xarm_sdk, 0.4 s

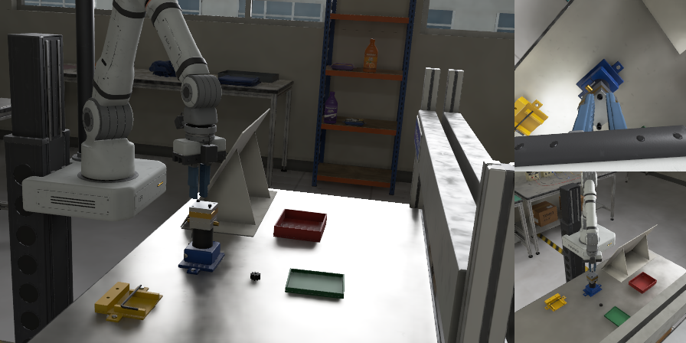R 403 -284 956, 0 -1 -100, 62 78 0, 16. Base. Camera 761 -1538 1349, -17 95 -25, 98 19 5
arm.set_servo_cartesian([403.2, -284.0, 956.0, -179.9, 0.4, 141.7])
arm.set_gripper_position(123)
base.move(0.0, 0.0, 0.0)

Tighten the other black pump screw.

arm.set_servo_cartesian([409.8, -291.3, 967.2, -180.0, 0.4, 173.0])
